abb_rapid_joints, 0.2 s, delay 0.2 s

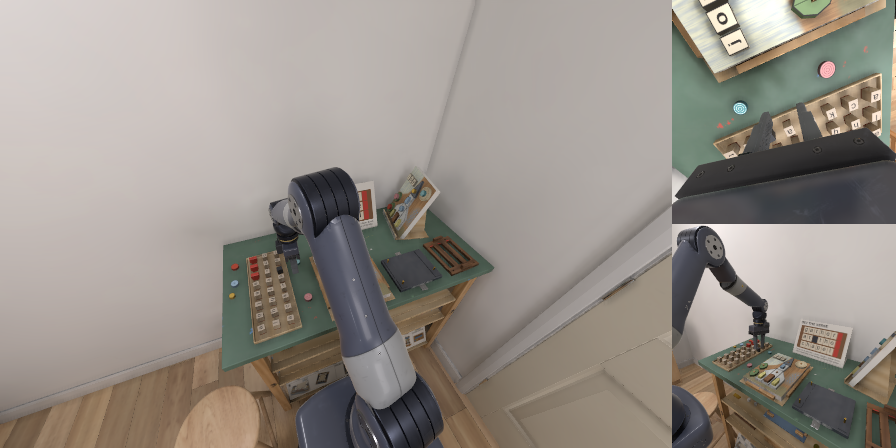R joints -10 47 74 1 66 104, 542 85 74, -12 -1 -99, -99 9 12, 37. Torso joints 517. Base. Camera 21 124 702, 71 -27 -65, -35 -94 0
MoveAbsJ [-9.5,46.6,74.4,1.0,66.1,104.2], vmax, fine, tool0;
g_MoveTo 37.1;
Set_torso [517.4];
Set_base [0.0,0.0,0.0];

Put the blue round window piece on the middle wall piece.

MoveAbsJ [-13.7,47.9,71.5,1.5,66.2,90.6], vmax, fine, tool0;
Set_base [0.2,-0.2,0.0];
